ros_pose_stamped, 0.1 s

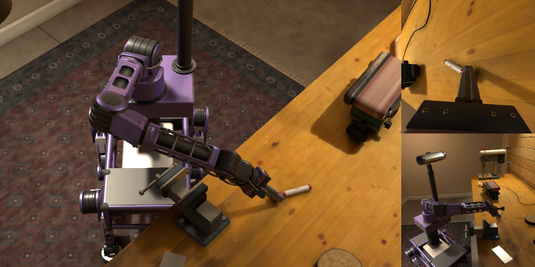R 487 408 23, -1 69 -72, 41 -65 -63, 0. Camera 1358 86 1404, -63 6 -78, 4 100 4
pose: {position: {x: 0.4869, y: 0.4080, z: 0.0231}, orientation: {x: -0.906, y: -0.198, z: -0.075, w: 0.365}}
gripper: {position: 0.0000}

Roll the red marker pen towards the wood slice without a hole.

pose: {position: {x: 0.4810, y: 0.4035, z: 0.0222}, orientation: {x: -0.916, y: -0.163, z: -0.077, w: 0.359}}
gripper: {position: 0.0001}
